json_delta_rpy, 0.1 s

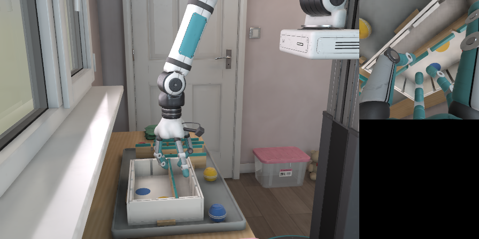R 559 210 842, 1 1 -100, 100 9 1, 30, tips 0 -24 146, 108 -35 134, 13 18 146, -13 18 146, -110 -35 132. Base. Camera 512 1178 1256, 2 -96 -27, -100 -2 -1

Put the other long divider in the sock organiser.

{"arm": {"position": {"x": 0.7, "y": -15.0, "z": 2.4}, "rotation": {"roll": 0.0, "pitch": -0.1, "yaw": -4.0}, "grip": 0.20, "little": {"little_x": -1.4, "little_y": 0.1, "little_z": -1.4}}}
